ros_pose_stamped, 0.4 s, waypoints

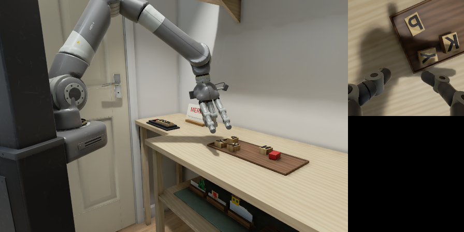R 436 -387 88, 8 -15 -99, -84 -54 2, 50, tips 0 -37 176, 30 125 157, 0 36 178, -30 125 157. Base. Camera -418 -599 306, 90 40 -20, 40 -92 -2
pose: {position: {x: 0.4362, y: -0.3872, z: 0.0878}, orientation: {x: 0.876, y: -0.475, z: 0.070, w: 0.048}}
gripper: {position: 0.0503}
thumb: {thumb_x: 0.0000, thumb_y: -0.0375, thumb_z: 0.1761}
index: {index_x: 0.0303, index_y: 0.1245, index_z: 0.1568}
middle: {middle_x: 0.0000, middle_y: 0.0362, middle_z: 0.1778}
ring: {ring_x: -0.0303, ring_y: 0.1246, ring_z: 0.1571}
base: {forward: 0.0000, left: 0.0000, turn_left: 0.000}

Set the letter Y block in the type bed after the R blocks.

pose: {position: {x: 0.4060, y: -0.4338, z: 0.0808}, orientation: {x: 0.909, y: -0.407, z: 0.076, w: 0.043}}
gripper: {position: 0.0505}
thumb: {thumb_x: 0.0000, thumb_y: -0.0379, thumb_z: 0.1762}
index: {index_x: 0.0303, index_y: 0.1240, index_z: 0.1573}
middle: {middle_x: 0.0000, middle_y: 0.0367, middle_z: 0.1779}
ring: {ring_x: -0.0303, ring_y: 0.1232, ring_z: 0.1580}
